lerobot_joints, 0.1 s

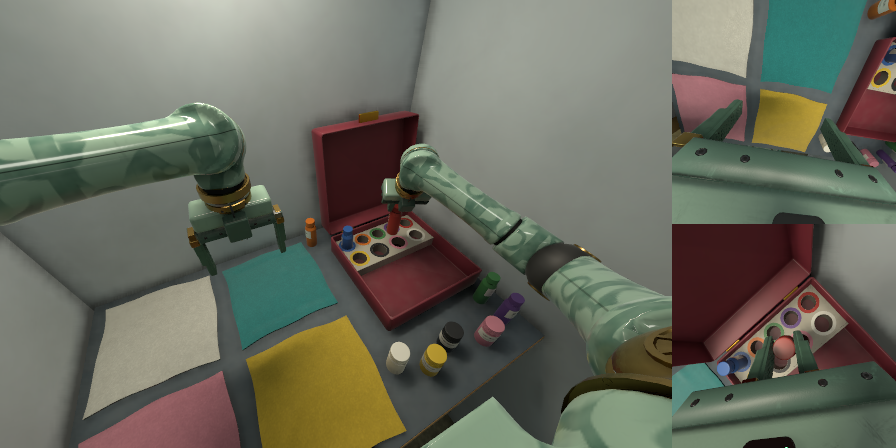R joints 42 48 -27 93 68 -103 78, 573 -433 168, 45 -21 -87, -45 -89 -1, 27. L joints 106 5 -98 80 133 -102 106, 474 -27 265, 0 0 -100, 0 -100 0, 110. Torso joints 360. Camera 134 -36 607, 68 -32 -66, -43 -90 0
{"right_j1.pos": 42.5, "right_j2.pos": 47.9, "right_j3.pos": -27.0, "right_j4.pos": 92.7, "right_j5.pos": 67.8, "right_j6.pos": -103.0, "right_j7.pos": 77.6, "right_grip.pos": 24, "left_j1.pos": 106.1, "left_j2.pos": 5.2, "left_j3.pos": -98.1, "left_j4.pos": 80.2, "left_j5.pos": 133.1, "left_j6.pos": -102.2, "left_j7.pos": 105.6, "left_grip.pos": 100, "t1.pos": 359.8}

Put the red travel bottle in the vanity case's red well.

{"right_j1.pos": 44.9, "right_j2.pos": 47.2, "right_j3.pos": -26.5, "right_j4.pos": 85.4, "right_j5.pos": 65.8, "right_j6.pos": -99.7, "right_j7.pos": 73.3, "right_grip.pos": 20, "left_j1.pos": 106.1, "left_j2.pos": 5.2, "left_j3.pos": -98.1, "left_j4.pos": 80.2, "left_j5.pos": 133.1, "left_j6.pos": -102.3, "left_j7.pos": 105.6, "left_grip.pos": 100, "t1.pos": 359.8}
